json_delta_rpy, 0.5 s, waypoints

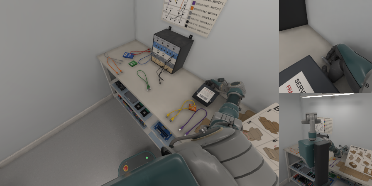R 383 -698 -3, 30 37 -88, 77 -64 0, 11, tips 17 29 106, 18 67 108, 6 43 74, -10 40 66, -21 39 60. Base. Camera 118 -34 633, 53 -21 -82, -37 -93 0

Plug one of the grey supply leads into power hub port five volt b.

{"arm": {"position": {"x": -2.8, "y": 4.1, "z": -1.6}, "rotation": {"roll": 0.2, "pitch": 0.1, "yaw": -0.1}, "grip": 0.09, "thumb": {"thumb_x": 0.0, "thumb_y": 1.4, "thumb_z": 0.2}, "index": {"index_x": -0.4, "index_y": -4.9, "index_z": 0.0}, "middle": {"middle_x": 0.0, "middle_y": 0.1, "middle_z": 0.8}, "ring": {"ring_x": 0.0, "ring_y": -0.2, "ring_z": -0.6}, "little": {"little_x": 0.2, "little_y": 0.0, "little_z": 0.1}}, "base": {"forward": 0.0, "left": 0.2, "turn_left": 0.0}}
